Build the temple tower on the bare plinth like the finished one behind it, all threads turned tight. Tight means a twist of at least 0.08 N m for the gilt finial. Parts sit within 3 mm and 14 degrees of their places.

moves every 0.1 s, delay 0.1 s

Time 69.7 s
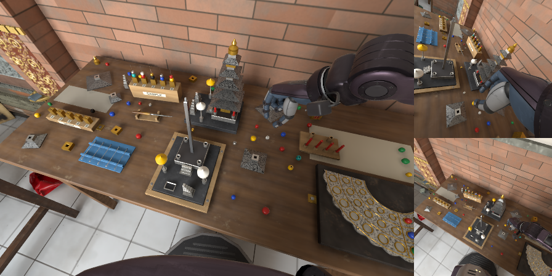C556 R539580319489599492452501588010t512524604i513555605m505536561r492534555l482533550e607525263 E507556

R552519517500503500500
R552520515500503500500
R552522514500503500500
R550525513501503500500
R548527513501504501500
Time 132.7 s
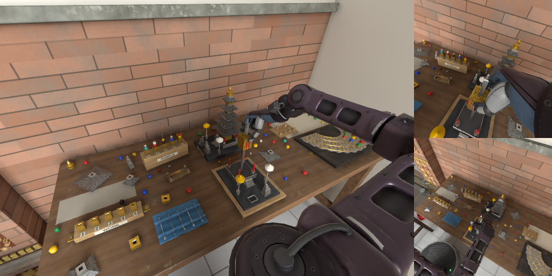C537 R532592373461590482459500591018t512518604i512560606m506538552r492536547l482535542e586549299 E444536

R499543499
R499542500
R499535500
R499526499
R499518499
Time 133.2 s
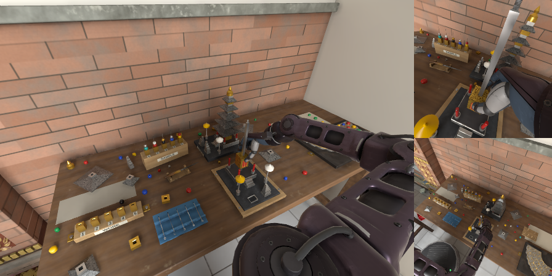C537 R532611373461590482458500591018t513518604i512560606m506538552r492536547l482535542e586555301 E444536

R499511499
R499506500
hold
hold
Rt500513497
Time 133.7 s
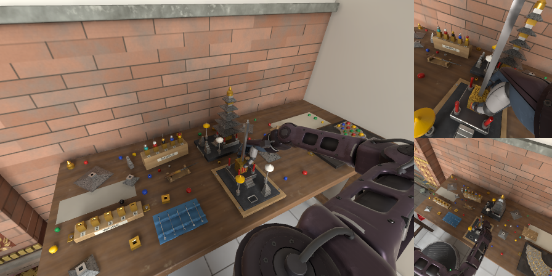C537 R532616373461590482459500591018t513518604i512560606m506538552r492536547l482535542e585557302 E444536

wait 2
Rt500506499i501493499
Rt501500500i500499500
Rt501498500i500502500
R498500499t501496500i500504500
Rt500491500i500510500m500499502r500500501l500499501
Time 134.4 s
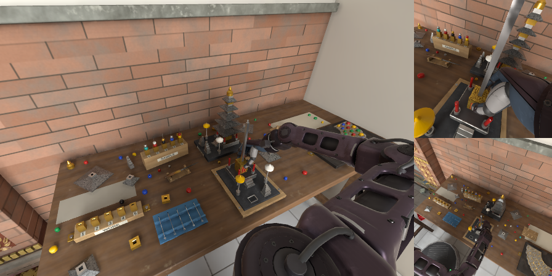C537 R532616373461590482459500591022t513515604i512562606m506538552r492536547l482535542e585557302 E444536

Rm500499506r500497503l500498504
Rt499495500i500506500m500499507r500498505l500499503
Rt500499500i500501500m500499506r500499503l501498503
R501495500m499500504r500500502l501499504
R504489502m499500503r500500502
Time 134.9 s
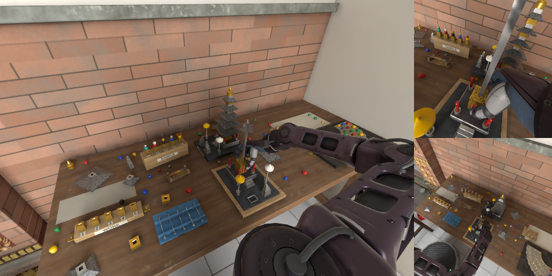C537 R532616373461590482459500591032t513508605i512570606m506536560r492534551l482533546e585557302 E444536

R506481505t500506500i500496500r500500504l500500503
R507474509499501500500t500505500
R502469517498503500500t500505500
R493465526498506500500t500504500i500495500
R481465532498507500500t500504499i501494499
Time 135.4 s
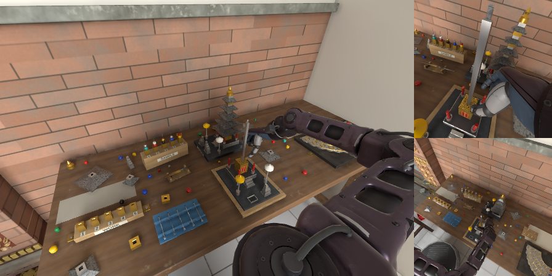C537 R535605378460590482461502592025t513514605i512566606m505536562r492534555l482533550e585554303 E444536

R470467533498508500500t500502500i500497500
R460472529499508501500i500499500
R452477524499509501500
R446482517499509501500
R443488510500509501500
